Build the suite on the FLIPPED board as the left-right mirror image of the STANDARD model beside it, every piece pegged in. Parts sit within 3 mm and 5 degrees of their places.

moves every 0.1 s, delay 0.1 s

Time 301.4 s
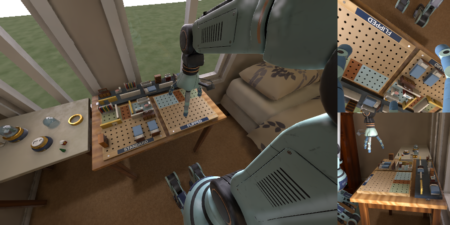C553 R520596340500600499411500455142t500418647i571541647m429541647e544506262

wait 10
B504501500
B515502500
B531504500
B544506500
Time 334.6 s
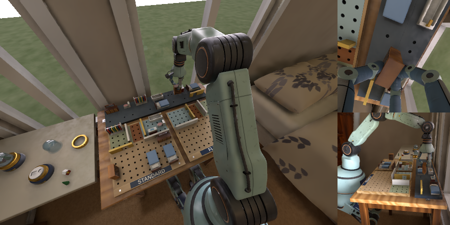C553 R520622394500600500484500599016t500474647i509508643m493508643e535532314

R549497463499524500500t500525488i502485496
R549497463499526500500
R550497462499528500500
R549498463499528500500
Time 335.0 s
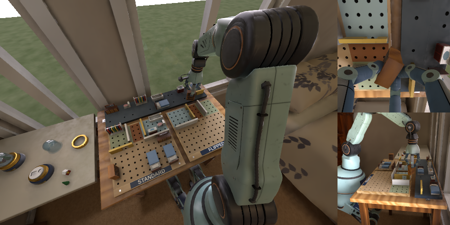C553 R542621378499600500522501597016t500473647i509507643m493507643e543520300

R550498463499529500500
R549497463499528500500
R550498462499528499500
R550500462499527499500
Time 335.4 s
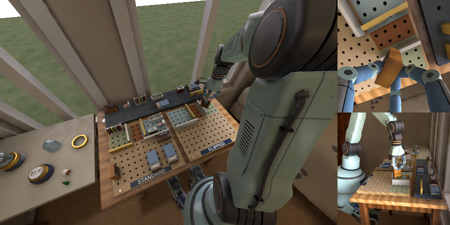C553 R564620362498600500562501579016t500473647i509507643m493507643e547514289

R549501464498525500500
R549504464498523500500t500526487i502486497m499484496
R548509465499521499500
R543516468499518499500
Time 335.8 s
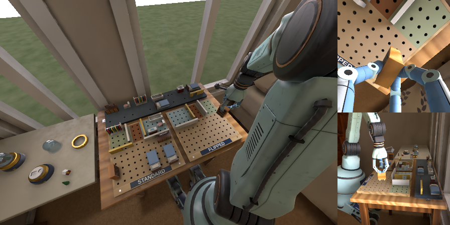C553 R582621348497600499583503555016t500473647i509507643m493507643e550512284

R534521475499514499500
R521523485499508499500
R509520494
R503512498
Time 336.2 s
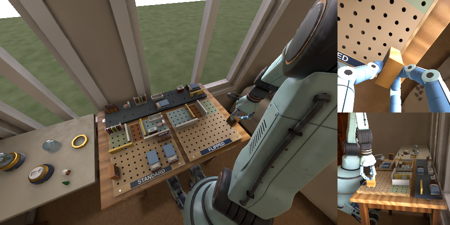C553 R595630339498600499592503540016t500474647i509507643m493508643e555512286

hold
hold
R499500501
hold
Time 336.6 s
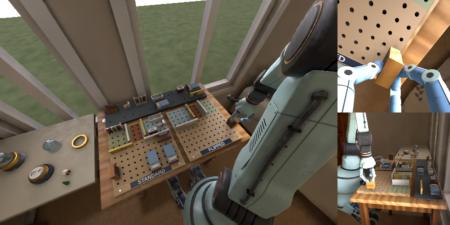C553 R595632338498600499592502540016t500474647i509507643m493508643e556513287

R501501500501502500500
R502502500502503500500
R501503500
R500505500
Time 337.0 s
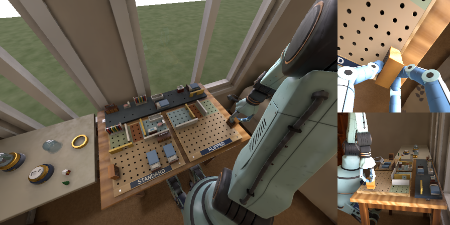C553 R596633339498600500593502538016t500474647i509507643m493508643e556513287

R500506500
R500506500
R500505500
R500505500
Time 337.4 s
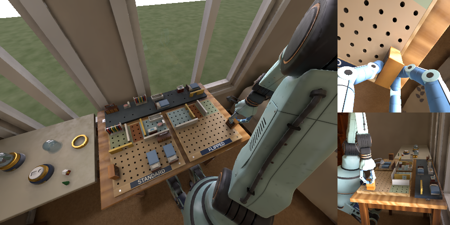C553 R596635338498600500593502538016t500474647i509507643m493508643e557514289

hold
R500501500
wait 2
Rt500515494i500493499m500492498
R500500500t500501500i500499500m500499500
Rt500498500i502501500m498501500
Rt500496500i504502500m496502500
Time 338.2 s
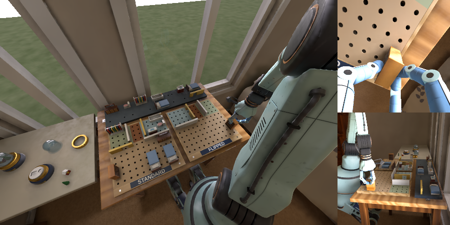C553 R596636338498600500593502538019t500471648i509508643m493508643e557514289

Rt500492499i513506501m485507501
R500499500t500492499i516507503m480508503
R500494500t500497499m484506503
R500490500t500503500i508503502
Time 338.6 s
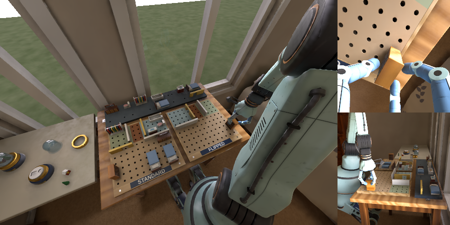C553 R596636338498600500593502538043t500464647i522514645m478515645e557514289

R500488500
R500488500i502501501
R500492500
hold
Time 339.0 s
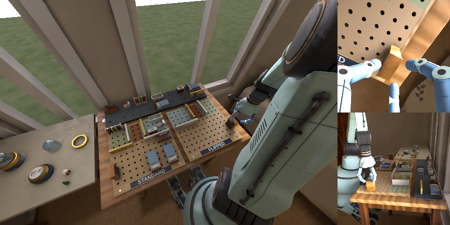C553 R596631338498600501593502538048t500468647i527516646m473516646e555513286

hold
hold
R495492510500506500500t500505500i496497500m503497500
R488484522500514500500
R479486537500522500500t500505500m503498500
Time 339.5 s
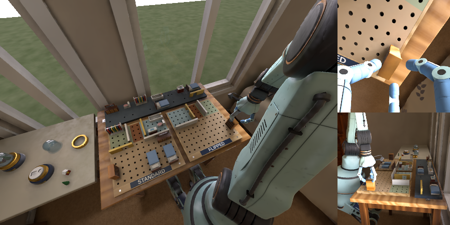C553 R595629340498600500594502534046t500469647i527516646m473516646e555512286

R472493550500530500500t500505500i496498500m504498500
R469499557499536500500t500504500i496498500
R467502559499539500500t500503500m503498500
R467504559500542500500t500503499i497498499m503498499
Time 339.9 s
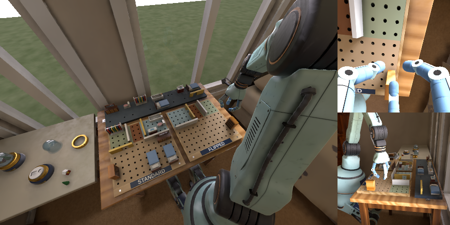C553 R584625360499600500600501492035t500476647i522512647m477513646e554516294

R467504560501543500500t500508497i491495496m509495497
R466505561501542500500t500501500i500500501m501500500
R467508559501539500500t500498501i502501501m499501501
R470514555501535500500m497502502
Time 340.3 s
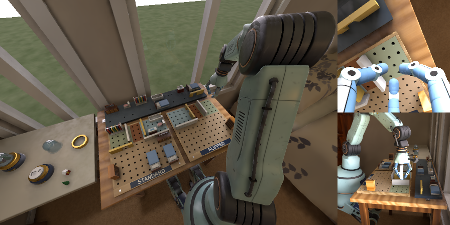C553 R569627386500600499576499436022t500481645i516509645m483510645e552526310

R474519549501530500500
R483522532501520501500
R492522516501510501500
R497513506
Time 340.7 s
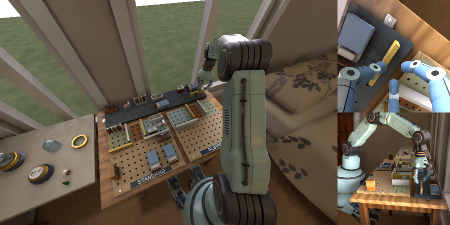C553 R558634405500600499542499409030t500477647i520511646m480512647e550542324

hold
hold
hold
hold
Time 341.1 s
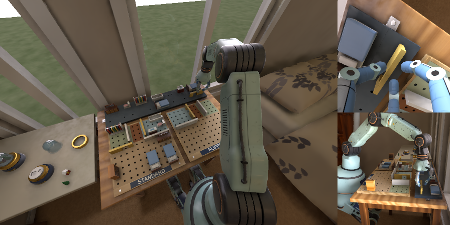C553 R557637407500600499540499408030t500477647i520511646m480512647e550544326

hold
R501500499
hold
hold
hold
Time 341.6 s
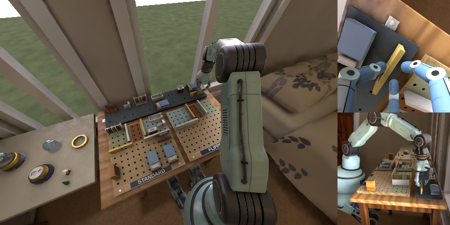C553 R557637407500600499540500408030t500477647i520511646m480512647e550544326

R500508500t500505500i496498500m504497500
R500515500500501500500
R500516501t500505500i496498500m504497500
R500512501t500505500i496498500m505498500
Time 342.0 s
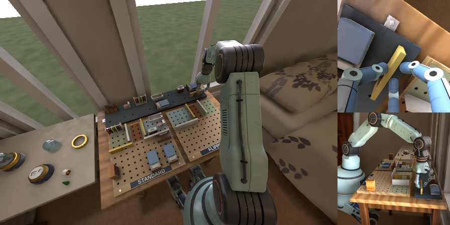C553 R557642407500600499539499408021t500482647i516510646m484509647e550546328

R500506500t500505500i496498500m505498500
Rt500505500i496498500m505497500
Rt500500499i496497500m505497500
Rt500499499i500500499m505496499
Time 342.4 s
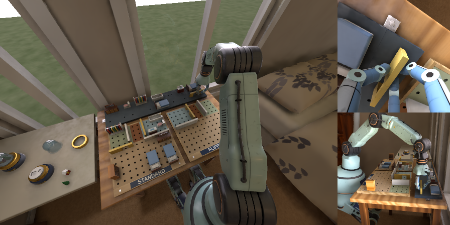C553 R557643407500600499539500408015t500485647i513509647m487508647e550546328

Ri501500499m506496499
Ri499499500m502498499
Rt500514494i485490492m514491491
Rt500525486i471483479m527483477
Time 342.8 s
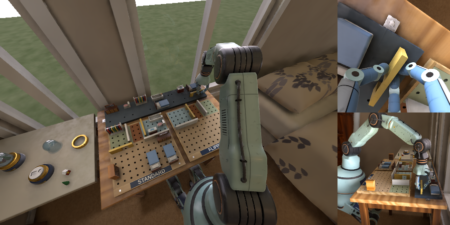C553 R557644407500600499539500408009t500484646i510507646m493506646e550546328

Rt500532478i466480468m533479466
Ri471481472m529479469
R500498499t500530480i470481471m531479468
R500486499
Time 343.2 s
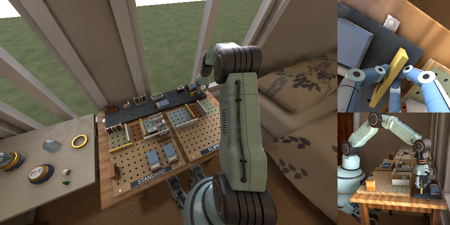C553 R557644407500600499539500408004t500486645i506506644m496506644e550546328

R501473497
R506461487
R511456475
R516461460
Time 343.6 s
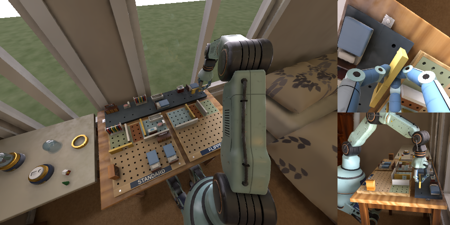C553 R560628401500600500539500408004t500486645i506506644m496506644e550536320

R520472449500500500500
R523484443
R524493441500500500500
R524506442
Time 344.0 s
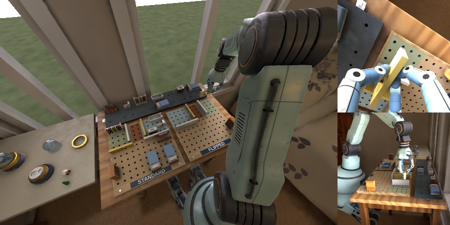C553 R569620378500600501539501408004t500486645i506506644m496506644e551520301

R522518446500499500500
R517532459
R511540474
R506537487
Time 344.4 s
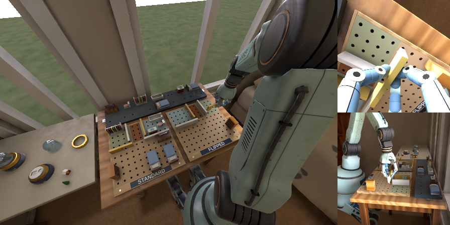C553 R577630361499600502540502408004t500486645i506506644m496506644e552516294

R502527495
R500515498
hold
hold
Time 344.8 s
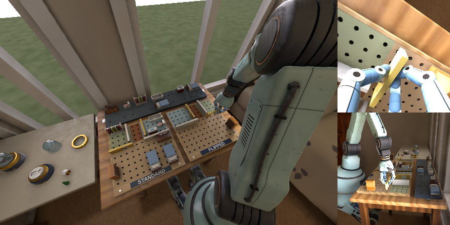C553 R578640358499600501540501408004t500486645i506506644m496506644e553518298

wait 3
R500501501499501500500
R499503502498501500500
R499504501
R500505500
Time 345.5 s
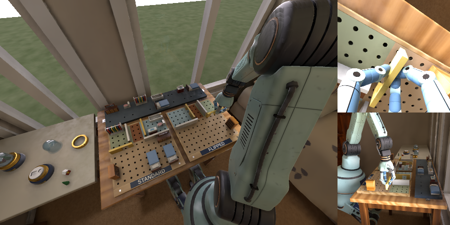C553 R577640358499600500539500408004t500486645i506506644m496506644e554519300

R500506499
R500506500
R500506500
R500505500
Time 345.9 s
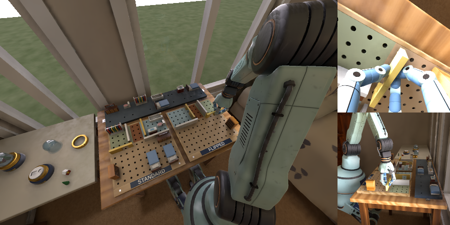C553 R577643358499600499539500408004t500486645i506506644m496506644e554520301

R500503500
hold
hold
Rt500517491i482488486m519487485
Rt500502499i498499499m502499499
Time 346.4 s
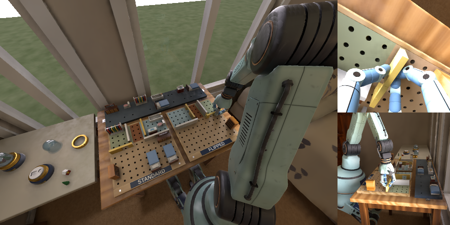C553 R577644358500600499539500408004t500486645i506506644m496506644e554520302

R500499501t500498500i501501500m499501500
Rt500496500i503502500m497502500
Rt500492500i508504500m490505500
Rt500491500i510504501m489504501
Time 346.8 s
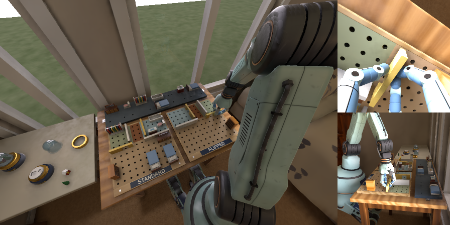C553 R577644358499600499539500408010t500483646i508508644m494508645e554520302

Rt500495500i509503502m489503501
Rt500500501i506501502m493501501
R500498500t500500501m497500500
R500486500t500503499i497497499m504497499
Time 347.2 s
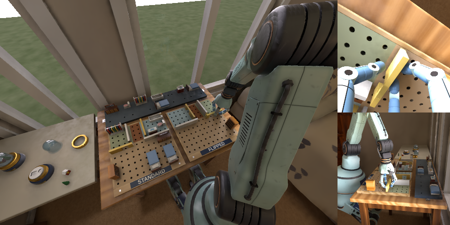C553 R577644358500600499539500408028t500476646i518511646m482511646e554520302

R498472502t500502500i501500501m500500501
R488462512t500501500m499500501
R476460525i502501501
R465468537
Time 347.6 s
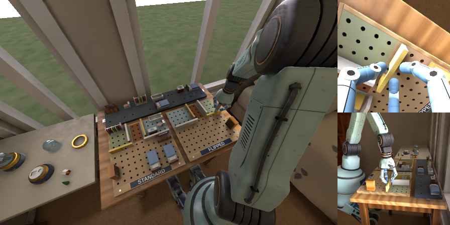C553 R575633361500600500539500408026t500478646i518510647m482511647e552517297

R459481544
R455491548
R454497549
R454501548
